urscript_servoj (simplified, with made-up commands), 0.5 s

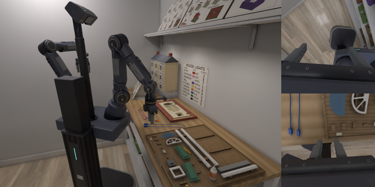R joints 55 -16 -44 136 -12 37 -36, 11 -426 998, 2 0 -100, -82 -57 -2, 31. L joints -6 -9 -4 99 -21 91 2, 321 312 1230, 0 0 -100, 0 -100 0, 110. Torso joints 588. Base. Camera -807 -672 1471, 89 34 -32, 34 -94 -3
right: servoj([0.9543, -0.2865, -0.7599, 2.3685, -0.2066, 0.6497, -0.6257])
right: rq_move(184)
left: servoj([-0.1015, -0.1502, -0.0710, 1.7232, -0.3598, 1.5807, 0.0304])
left: rq_move(0)
set_torso([0.588])
set_base([0.000, 0.000, 0.0000])

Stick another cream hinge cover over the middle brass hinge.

right: servoj([0.9391, 0.0714, -1.0745, 2.3330, 0.4536, 0.5003, -1.4145])
left: servoj([-0.1017, -0.1511, -0.0706, 1.7236, -0.3605, 1.5806, 0.0307])
set_base([0.000, 0.000, 0.0004])
